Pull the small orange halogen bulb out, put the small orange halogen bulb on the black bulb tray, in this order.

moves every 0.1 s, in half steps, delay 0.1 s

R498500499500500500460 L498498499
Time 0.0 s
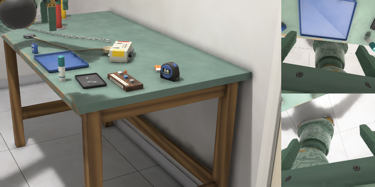C522 R426577588499600500540500408110e421551521 L419582690500600499539499408110e357543725

R516510512503500497460
R542526531504498493460
R563540547505496488460 L500500500
R573548556507496485465
R576552559510496482500
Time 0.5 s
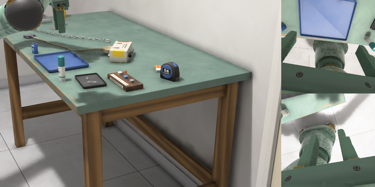C522 R436584595505600503541500409030e425553525 L419582689500600499539499408110e357543725

R578554560509496481500
R578554557510496479500
R578556557511496478500
R576558556511494478500
R576560556513494476500
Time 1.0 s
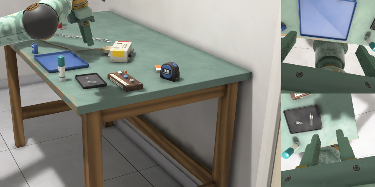C522 R458600613523597513545501411030e433563535 L419582689500600499539499408110e357543725

R573562556514494475500
R572566555515494471500
R567570548516492469500
R558570540519490466500
R543562530518492468500
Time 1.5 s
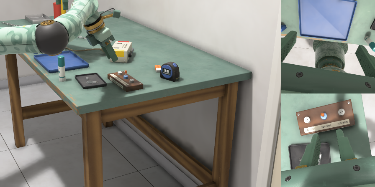C522 R475617625542587525551501414030e437573540 L419582689500600499539499408110e357543725

R525548520514494472500
R512528511510496482500
hold
R500500500
hold
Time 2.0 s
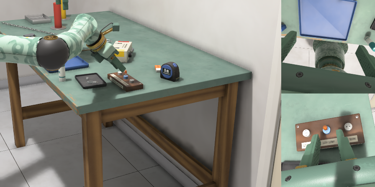C522 R480626629554577535554500416030e437583538 L419582689500600499539499408110e357543725

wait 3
R498496499
hold
hold
R500502500
R506512508
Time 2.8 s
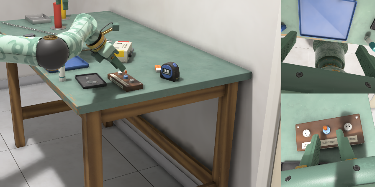C522 R480626629554577535554500416030e437583538 L419582689500600499539499408110e357543725

R512520516
R515522519
R514520515e504520517
R509514508
R506508505
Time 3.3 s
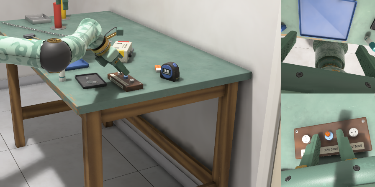C522 R484631633554577535554500416030e438587542 L419582689500600499539499408110e357543725

hold
R500500500
hold
hold
R498498499498500499477
hold
